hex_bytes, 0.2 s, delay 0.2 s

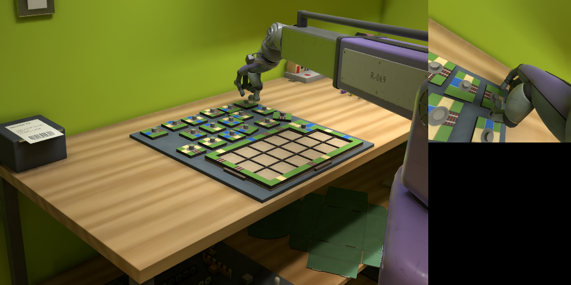R 115 488 1448, 0 100 0, -53 0 85, 9, tips 17 28 104, 18 68 105, 7 36 87, -8 31 78, -18 32 70. Camera 517, 2 40 92, 100 -4 0

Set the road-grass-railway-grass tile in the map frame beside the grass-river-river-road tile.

7F37FB876800800800F8D80183C7FB8007BF7F3800800800800800800800800800
